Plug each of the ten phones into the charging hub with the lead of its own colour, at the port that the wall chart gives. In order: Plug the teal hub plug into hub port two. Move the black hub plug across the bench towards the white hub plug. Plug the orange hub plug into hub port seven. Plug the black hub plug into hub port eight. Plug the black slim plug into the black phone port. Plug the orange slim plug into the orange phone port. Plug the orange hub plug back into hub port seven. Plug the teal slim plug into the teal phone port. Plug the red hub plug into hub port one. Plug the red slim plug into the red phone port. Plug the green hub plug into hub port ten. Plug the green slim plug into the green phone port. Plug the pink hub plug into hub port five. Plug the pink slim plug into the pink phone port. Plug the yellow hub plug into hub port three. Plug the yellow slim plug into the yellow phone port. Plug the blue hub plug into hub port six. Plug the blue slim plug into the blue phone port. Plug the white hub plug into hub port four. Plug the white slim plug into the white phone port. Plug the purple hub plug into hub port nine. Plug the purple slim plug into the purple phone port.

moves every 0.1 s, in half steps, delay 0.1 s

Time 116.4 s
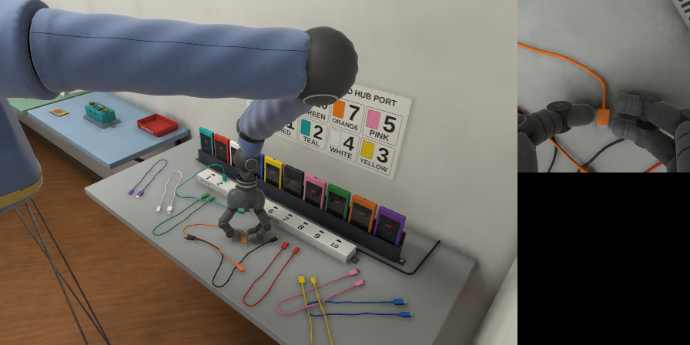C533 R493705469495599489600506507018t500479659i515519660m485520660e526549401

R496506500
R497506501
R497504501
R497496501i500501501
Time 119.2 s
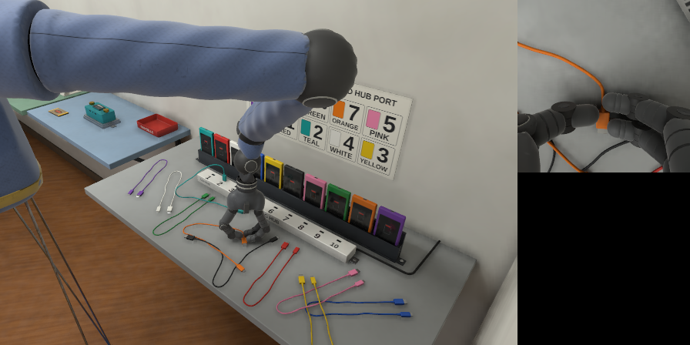C533 R493706469495599489600506507005t500483658i515508661m485515660e526550401

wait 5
R496482500t500510495i500491494m500491496
R495460502t500511494i500490494
R490432506511504501500m500490496
R486416508521510503500e506458414
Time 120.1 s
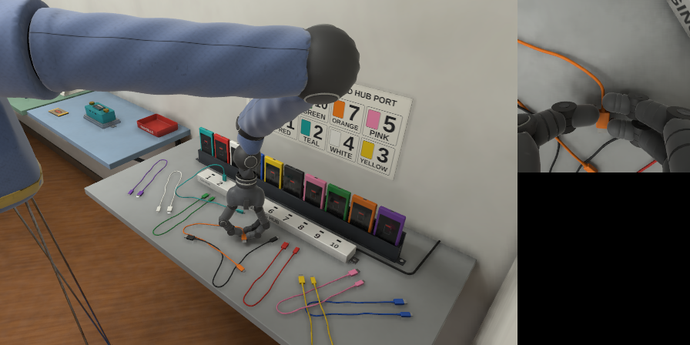C533 R492701470495599490600506507005t500484658i515508661m485515660e526548400

R488428505533530502500e504466377
R491452504541550504500e495494351
R493472501544566508500
R498476504543574513500
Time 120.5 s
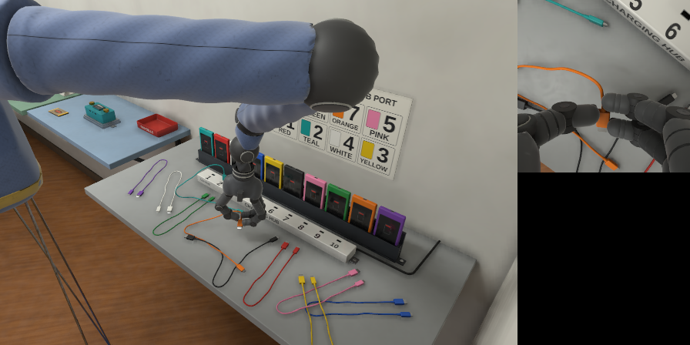C533 R490688471494599515598509483004t500484658i515507661m485515660e527542377

R496484503542578519500
R498486503544578524500
R499488502543576530500e456544368
R502490501542576535500e456538384
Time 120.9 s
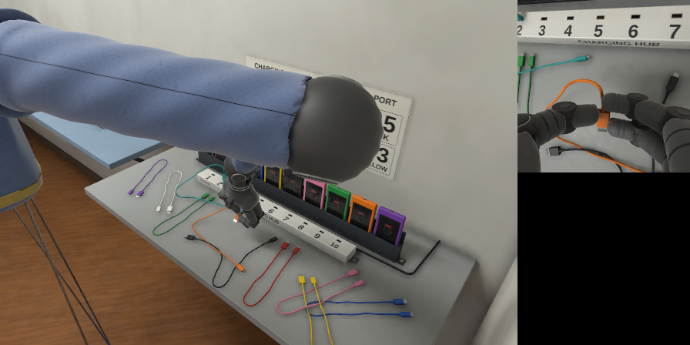C533 R491685473498589545573532440004t500484658i515507661m485515660e521550348

R501492503544574540500e457538403
R502494501543572547500e460536419
R504494502543568551500
R505494503542566555500
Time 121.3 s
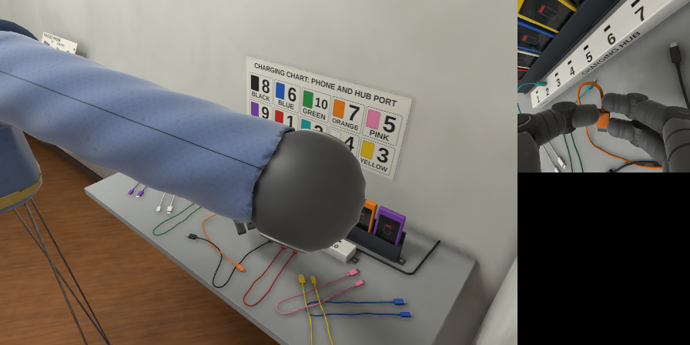C533 R491682474503573568521566428004t500484658i515507661m485515660e514557329

R505496503542564560500
R505498503543562563500e483540481
R505498503543558567500
R507498504545554571500
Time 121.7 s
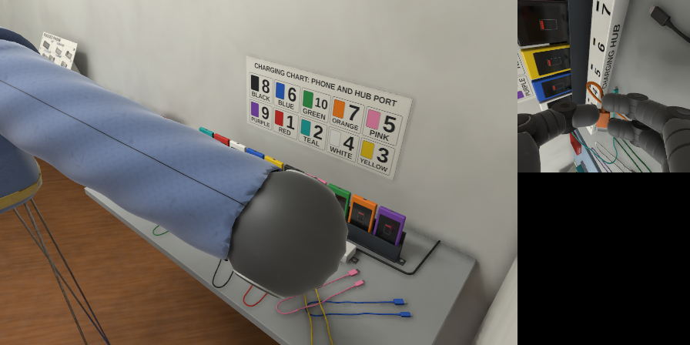C533 R493681476510554584460579453004t500484658i515507661m485515660e509565322

R507500504543550574500
R507500504544546577500e493550512
R509500505543542579500
R509500505545538580500
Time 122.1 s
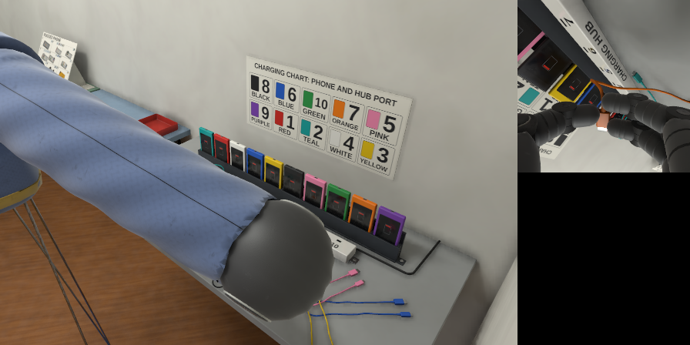C533 R496680477517534592414551497004t500484658i515507661m485515660e507574322

R510498508544534581500
R511498506545532584500e490554518
R511498506544528586500e490554522
R512500507543526588500e489552519
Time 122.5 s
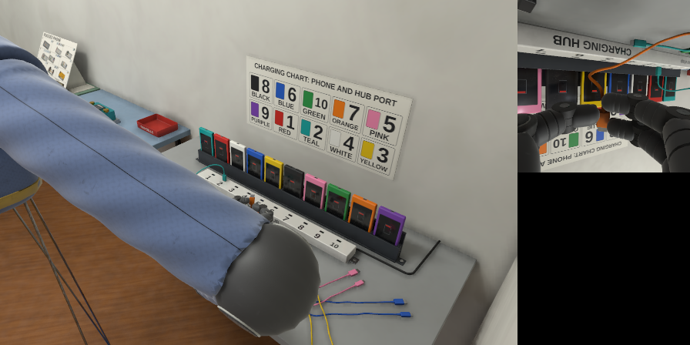C533 R499680478524517595404489526004t500484658i515507661m485515660e505585325

R514500508545522589500e486552517
R516498509545520589500e484550516
R517500507545518589500e485546515
R517498507544516590500e486542513
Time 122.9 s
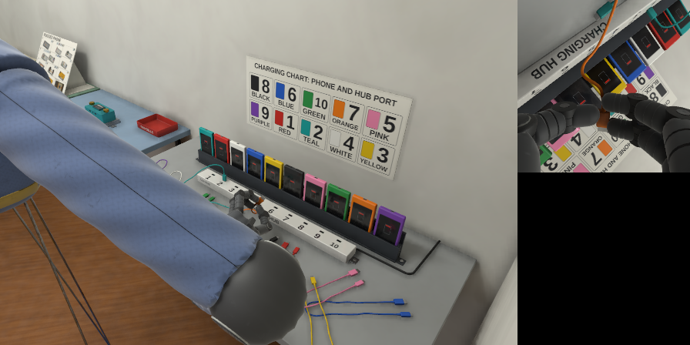C533 R503680479531505595437427525004t500484658i515507661m485515660e502595328

R518498508543516592500e484538507
R520498509543514592500e485532506
R523498508543514592500e487528507
R522498510541514591500e489522503
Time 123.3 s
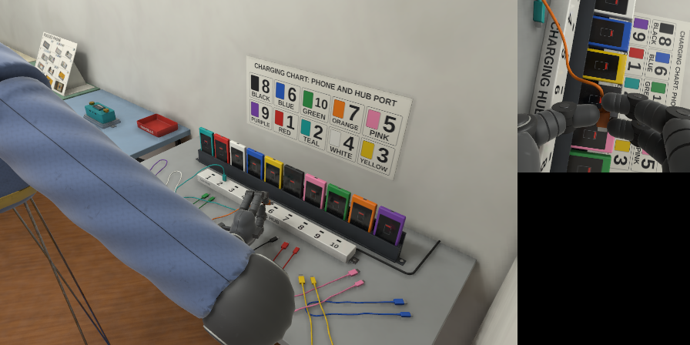C533 R508680481540500592499400500004t500484658i515507661m485515660e500602330

R522500510538516592500e492516502
R526500510538518592500e496510500
R529500509539520590500e496508500
R531500510540524588500e495510502
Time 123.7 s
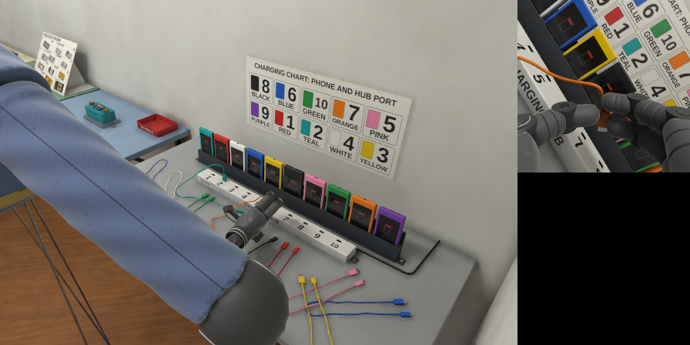C533 R514681483549504587559424471004t500484658i515507661m485515660e498606331

R534500512542526585500e494512506
R538504514541528580500e495516509
R539508517535526565500e497518514
R538510519527522547500e498518520
